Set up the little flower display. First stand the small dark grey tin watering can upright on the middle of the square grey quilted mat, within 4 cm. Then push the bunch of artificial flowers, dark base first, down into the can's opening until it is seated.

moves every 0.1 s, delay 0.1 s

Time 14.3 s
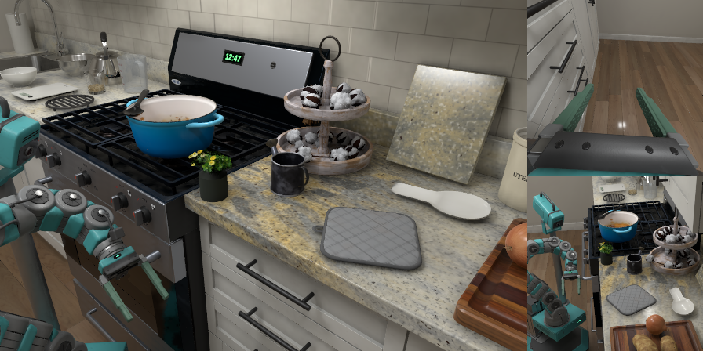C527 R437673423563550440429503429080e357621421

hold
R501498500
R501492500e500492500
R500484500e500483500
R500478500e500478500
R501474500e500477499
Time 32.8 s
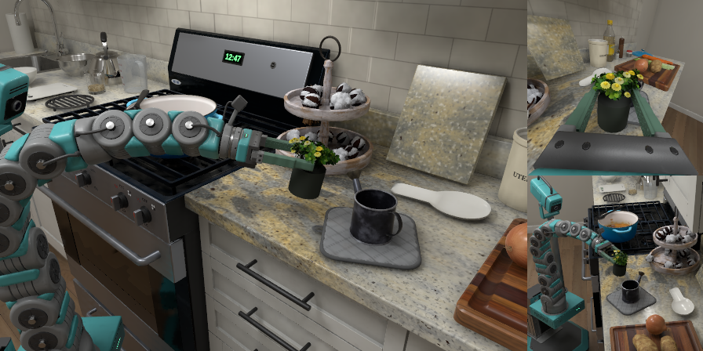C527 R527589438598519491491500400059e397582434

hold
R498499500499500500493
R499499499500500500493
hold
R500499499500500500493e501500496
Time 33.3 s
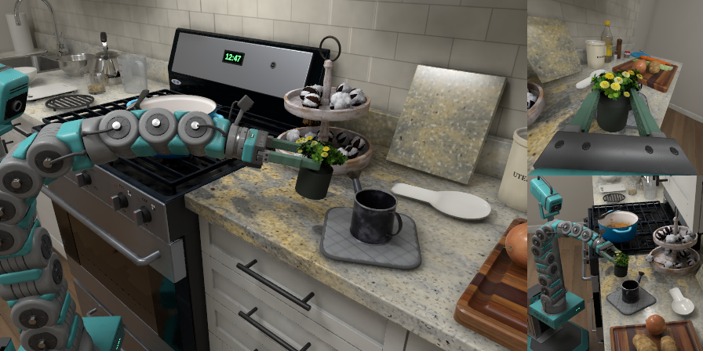C527 R528588437598518490490500401051e399582435

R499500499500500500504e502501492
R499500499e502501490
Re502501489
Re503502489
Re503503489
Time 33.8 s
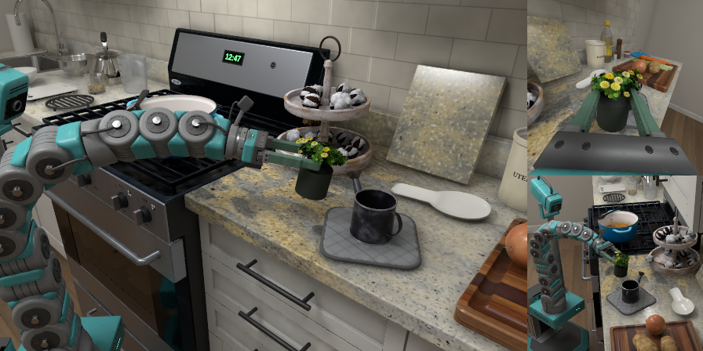C527 R528588437598518490490500400051e400582431

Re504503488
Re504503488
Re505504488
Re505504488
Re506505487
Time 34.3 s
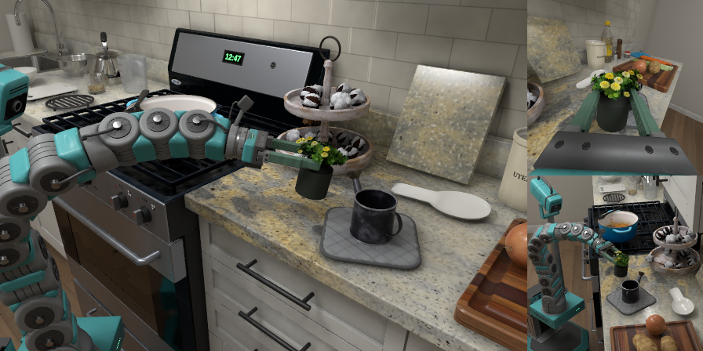C527 R528588437598518491490500400051e402584424

R498501500e504505490
R495507503500500497500e495504500
R491513506499500494500e485502511
R488519509499500493500e480501522
R488523509500500493500e480503527
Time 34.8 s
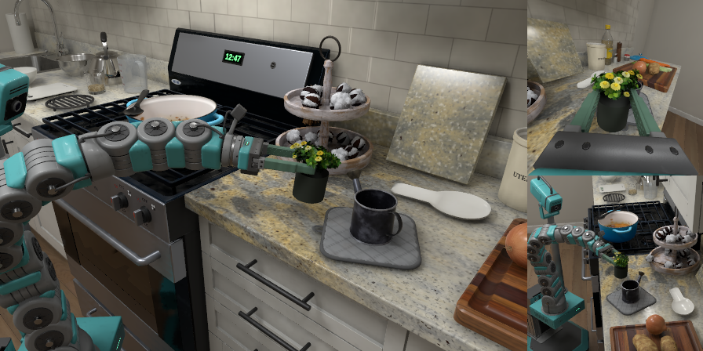C527 R525592439599511489489500401051e400586423

R488527508500500494500e487508517
R489526507500499495500
R493519505500499497500
R497512501
R499510500
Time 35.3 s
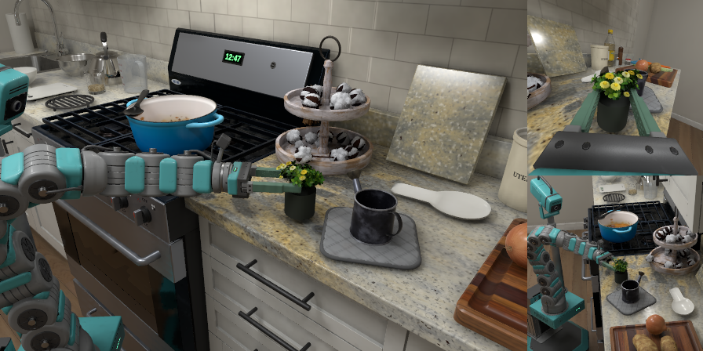C527 R520604443600501490490500400051e395591427

R500507500
R500503499
hold
hold
R500500499500500500500
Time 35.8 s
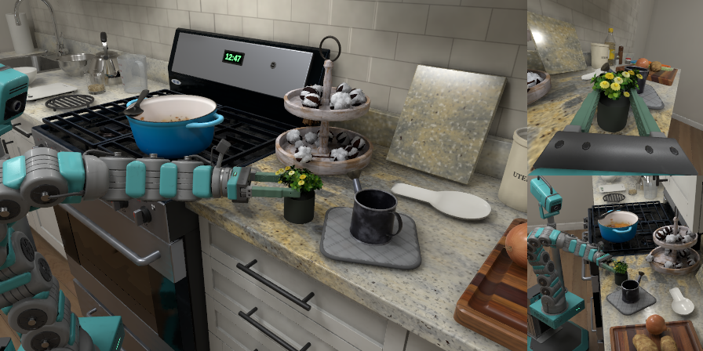C527 R520606444600500490490500400051e396592426

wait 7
R500500499500500500529
hold
hold
hold
hold
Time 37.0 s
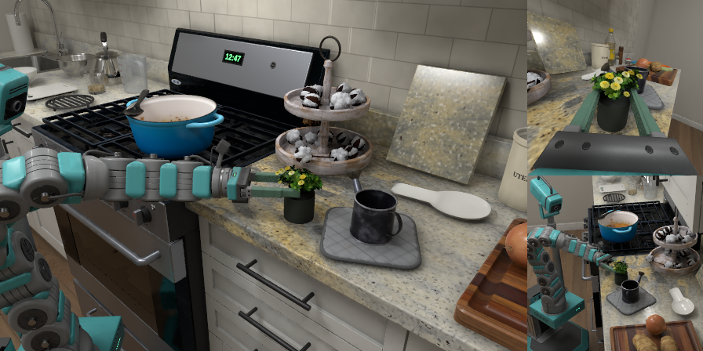C527 R520606444600500490490500400056e396592426

hold
hold
hold
hold
R501503498501500504500
R504509498501500509500
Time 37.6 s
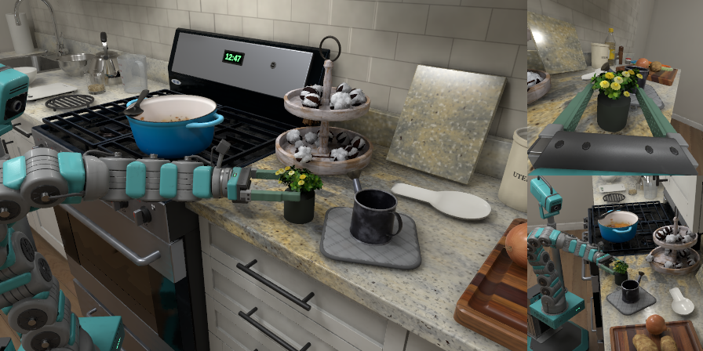C527 R520606444600500490490500400080e396592426

R504510498501500511500
R503510499501500511500e499492517
R502504500501500507500e502496505
Re501499500
R499501499
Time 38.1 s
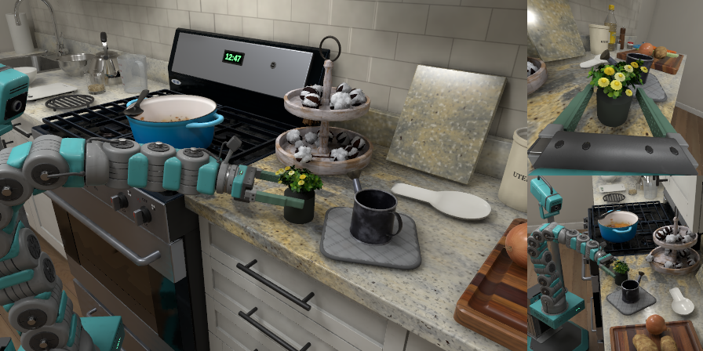C527 R522611443598517490490500401080e395588435

hold
R499500499500500500493
hold
hold
R500499499500500500493
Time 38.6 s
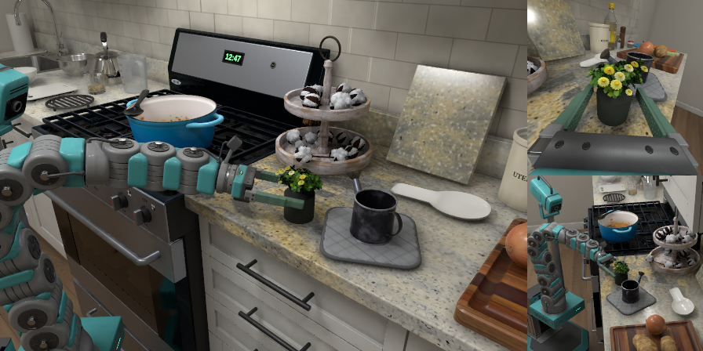C527 R522611443598518490490500401076e395588435

R500499499500500500493
R500500499501500500493
R500500499500500500493
hold
R500500499500500500493
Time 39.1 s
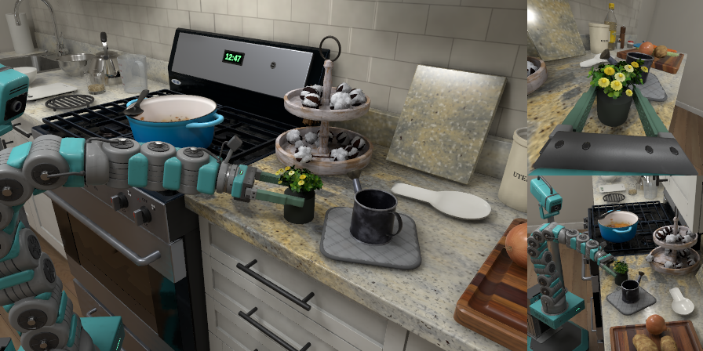C527 R522611443598518490490500401065e395588435

R500492499501500500504
R500482499
R502471498500500499500
R507461494
R516459489500501499500
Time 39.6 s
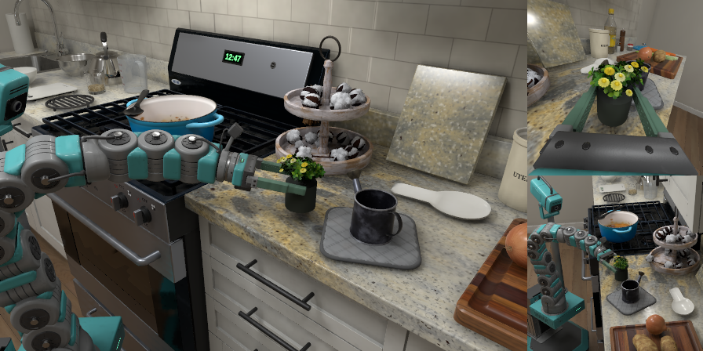C527 R523602443598518490490500400065e396587430

R525463483500503499500
R533470479500505499500
R537475476499506498500
R538479475499506498500
R539480475500506498500
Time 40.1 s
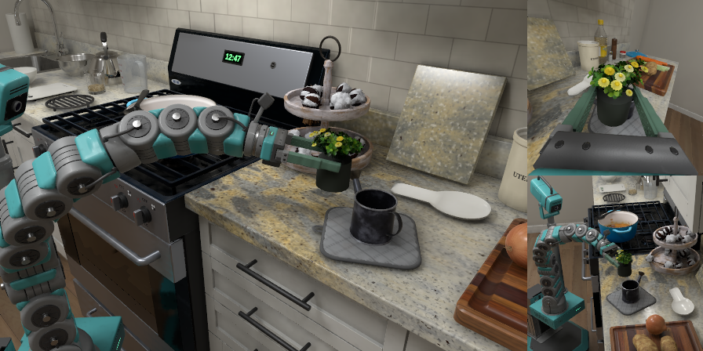C527 R539586433597519485484500401065e413586425

R537485475500506498500
R533491477499505498500
R522502484
R509511492
R501511498500501499500
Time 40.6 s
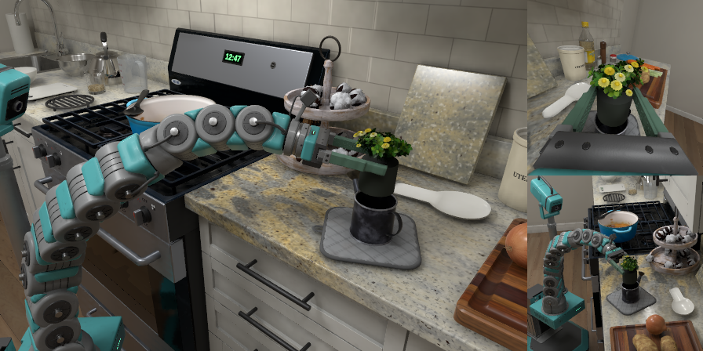C527 R556583422596518478477500403065e432591429

R499505499
hold
hold
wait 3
R498498497
hold
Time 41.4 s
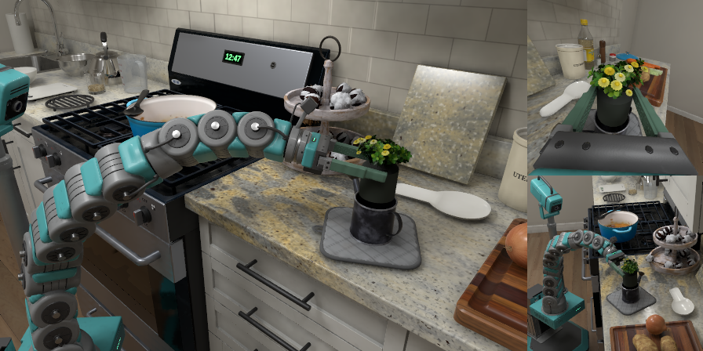C527 R556586422596518477477500403065e431591428

hold
hold
R498501499
R498504499
R499505499
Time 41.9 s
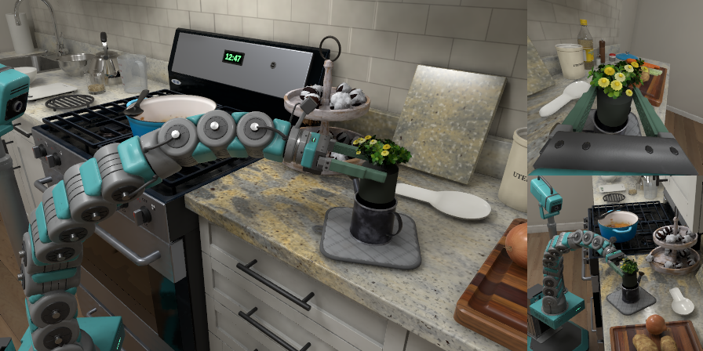C527 R556586421596518477476500403065e431591428

R499505500
R499505499
R500505498
R501508499
R502513499e501505494
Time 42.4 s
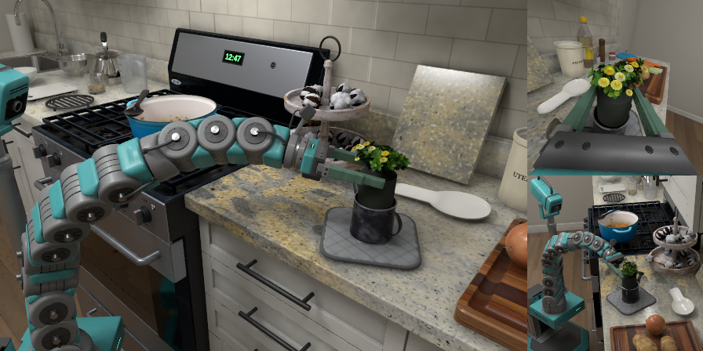C527 R556589421596517477476500403065e430591427

R501517499
R501521498
R502523498501500503504
R502522498
R502522498
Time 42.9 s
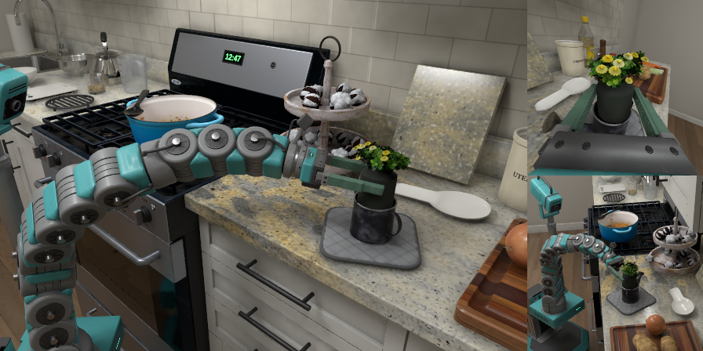C527 R556593422596514478478499403066e430593425

R502522498
R502518499
R502510499
hold
hold
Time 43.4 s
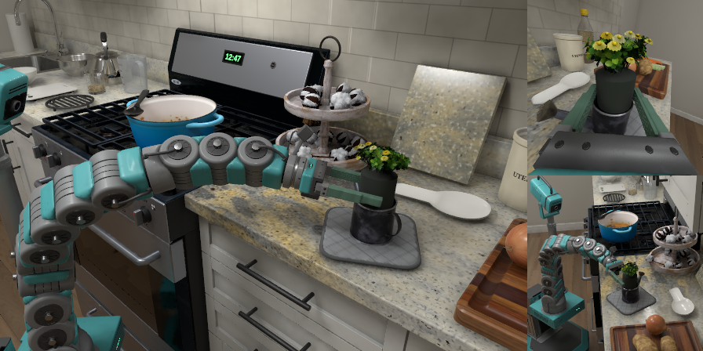C527 R556598421596515477477499403065e429593425

R502506499502501502504
hold
hold
R502506499502500501490
hold
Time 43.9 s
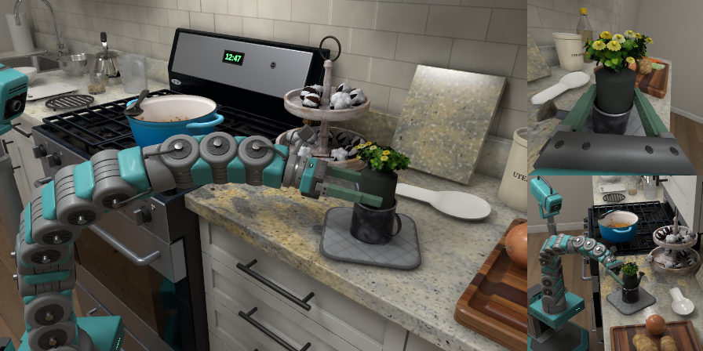C527 R556598421596516477477499403065e429593425

hold
hold
R502508499
R502510499
R503512499
R503514499
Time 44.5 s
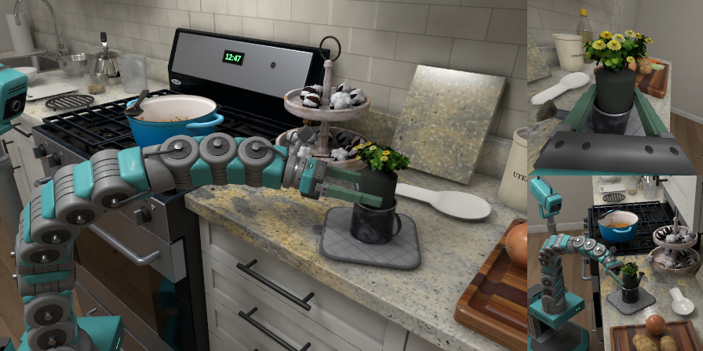C527 R556598421596515477477499403065e429593425

R503515499
hold
hold
R502509499
R501504499
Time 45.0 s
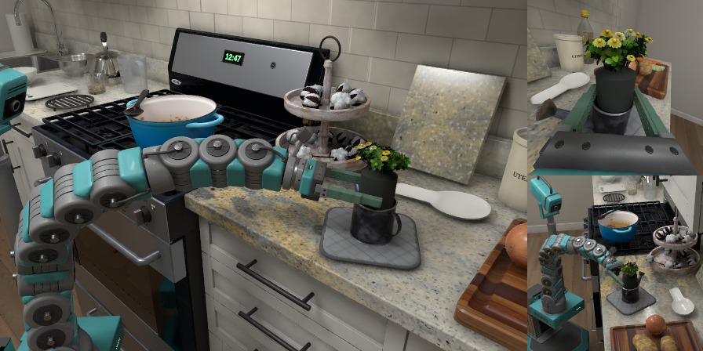C527 R556598421596514477477498403065e429593425

R500499500
R500496501
R500495501
hold
hold
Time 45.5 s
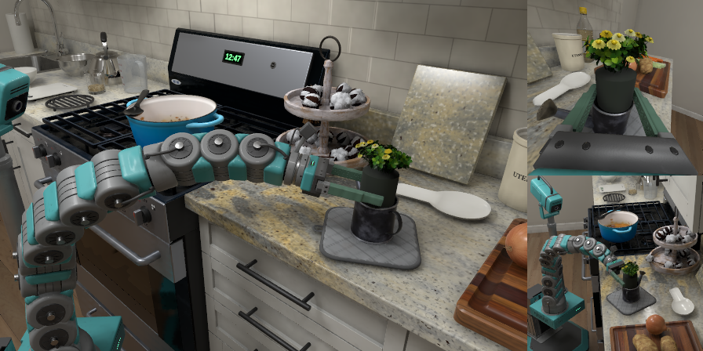C527 R556598422596518477477500403065e429593425

hold
hold
R499499500
R499499501
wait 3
R499501499
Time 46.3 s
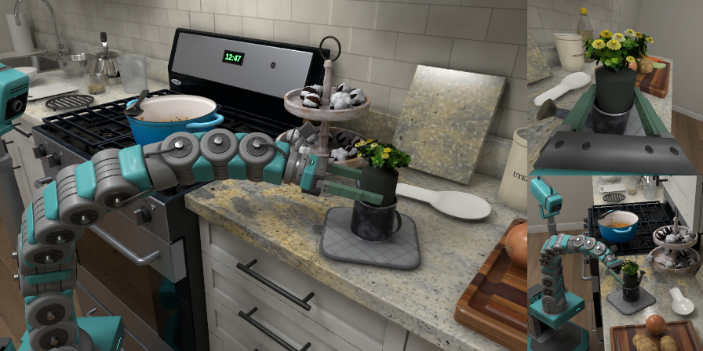C527 R556597422596518477477500403065e429593425

R500504499
R500505499
R500505499
R502505499502500499500
R504506500504500498500
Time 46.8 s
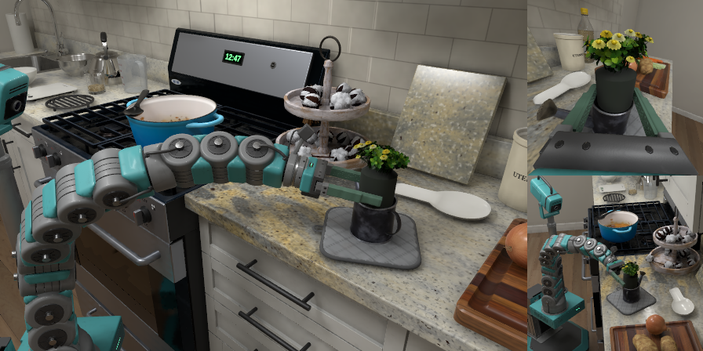C527 R556598422596516477477499403065e429593426

R505507502505500498500
R505508503505500498500
R505509502
R504511501
R504512500
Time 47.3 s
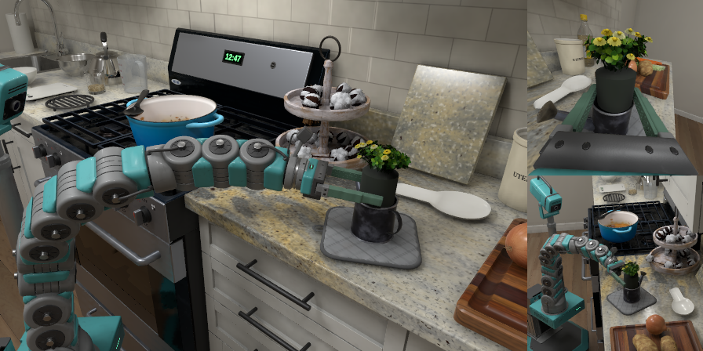C527 R556598423596512476476502403065e429593428

R504513499
hold
hold
R501507499503499502510
R499501500
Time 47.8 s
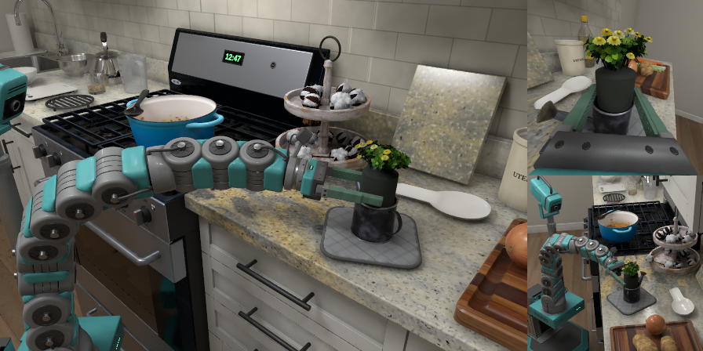C527 R556598423597511477477503403065e429593428

R499500500503500502500
R499499500
R499490499500500502500
R499481499497500503500
R499478500497500503500
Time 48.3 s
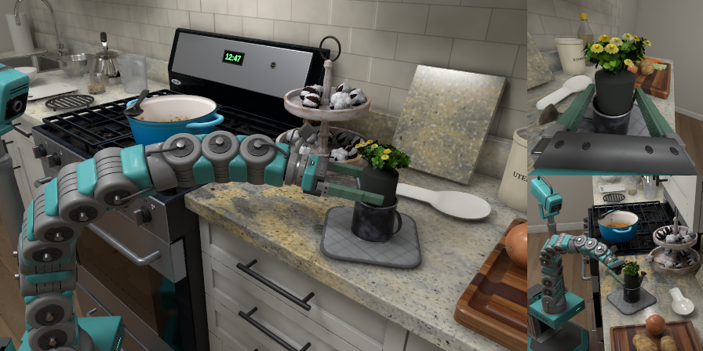C527 R557596423596515477477502403075e429593427

R499481501497499503500
R498488499
R499496499
hold
hold
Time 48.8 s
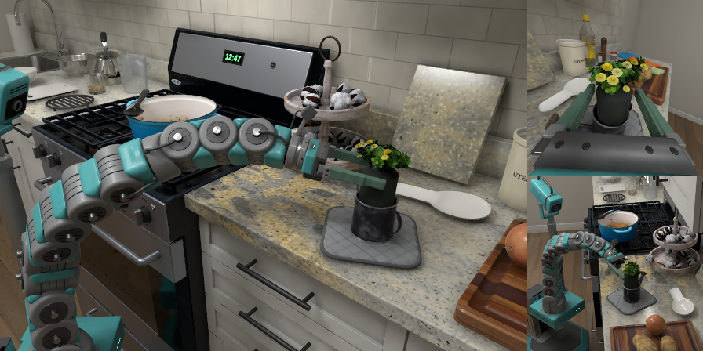C527 R556590423596518478478498403075e431592428

R499499499500501500460
R499499499500501500460
R499499500500500500460
R499499499
R499499499500500500460
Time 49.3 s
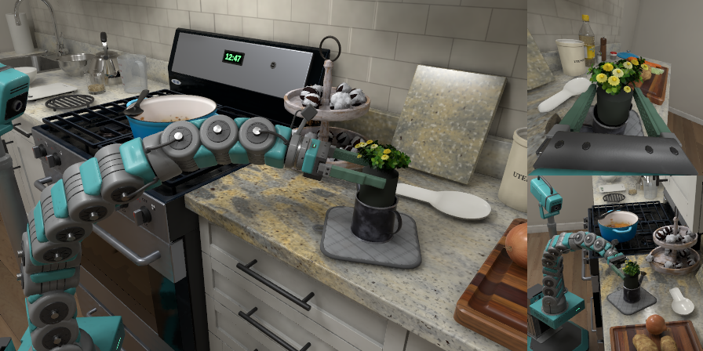C527 R557590423596518477477498403065e431591428

R499499499500500500490
R499500499500500500490
R500501499500500499490
R500503499
R501505500
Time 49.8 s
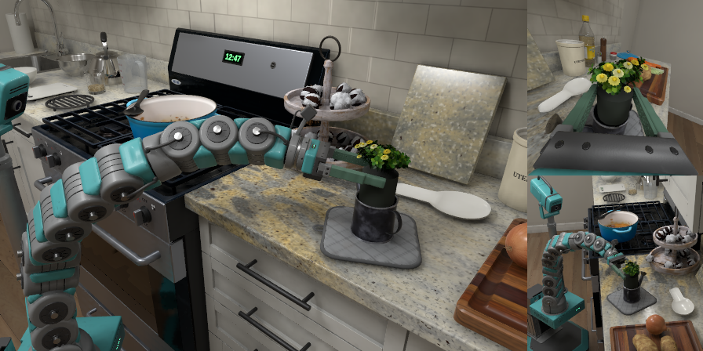C527 R556590423596517477477498403064e431591428

R502507501
R503508502498500501500
R503508503497500502500
R503508504497500502500
R503508504497500502500
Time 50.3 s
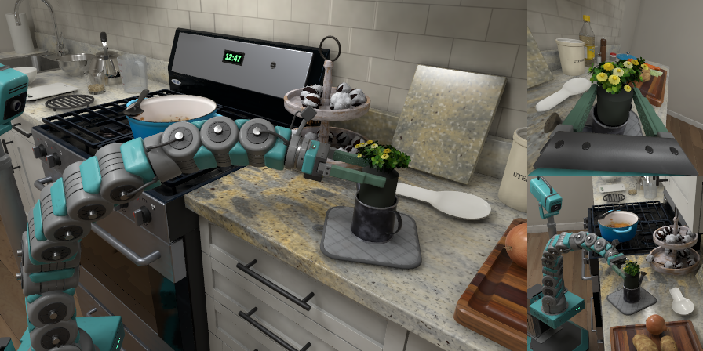C527 R557590424596516476477494403064e431592429

R503509504497500502500
R502509504497499503500
R502509504497499503500
R502509504497500503500
R502509504
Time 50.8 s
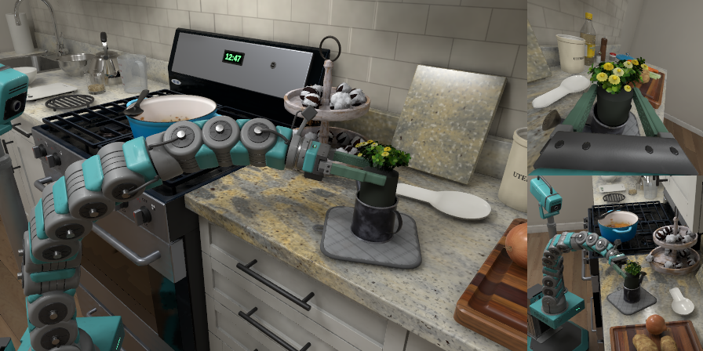C527 R557590425596516475477488404064e432592430

hold
hold
R501504501501499502516
R500501500
R499500499
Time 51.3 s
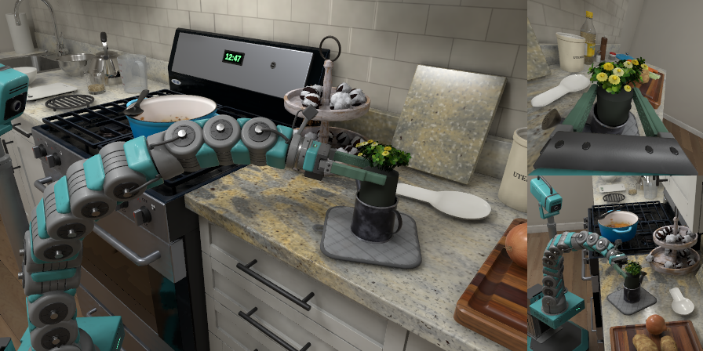C527 R557590425595516475477486404064e432592431

R499501499
R499506500
R500511500
R500515499e501505495
R500516499
